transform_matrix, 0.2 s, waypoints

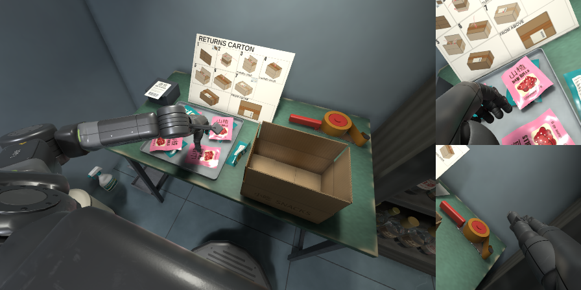R 426 -362 1041, 27 7 -96, 93 25 28, 30, tips 56 104 75, 27 144 97, 4 154 102, -17 145 98, -40 123 85. L 419 236 875, 1 -7 -100, -98 -18 0, 65, tips 15 -7 124, 21 -87 126, 4 -87 125, -13 -87 121, -28 -89 109. Base. Head 22 53. Camera 70 27 1401, 54 23 -81, 38 -92 -1
right matrix: -0.261 0.926 0.271 0.426 0.965 0.250 0.075 -0.362 0.001 0.281 -0.960 1.041; gripper: 0.030; thumb: 0.056 0.104 0.075; index: 0.027 0.144 0.097; middle: 0.004 0.154 0.102; ring: -0.017 0.145 0.098; little: -0.040 0.123 0.085
left matrix: 0.180 -0.984 0.010 0.419 -0.981 -0.181 -0.069 0.236 0.070 0.003 -0.998 0.875; gripper: 0.065; thumb: 0.015 -0.007 0.124; index: 0.021 -0.087 0.126; middle: 0.004 -0.087 0.125; ring: -0.013 -0.087 0.121; little: -0.028 -0.089 0.109
base: 0.000 0.000 0.000
head: 0.392 0.924

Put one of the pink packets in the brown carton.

right matrix: -0.260 0.927 0.269 0.427 0.966 0.249 0.077 -0.363 0.004 0.279 -0.960 1.041; index: 0.027 0.143 0.097; ring: -0.017 0.145 0.097
left matrix: 0.180 -0.984 0.010 0.425 -0.981 -0.181 -0.069 0.237 0.070 0.002 -0.998 0.793; thumb: 0.015 -0.008 0.124; middle: 0.005 -0.086 0.126; ring: -0.013 -0.088 0.121; little: -0.028 -0.088 0.109
head: 0.391 0.924
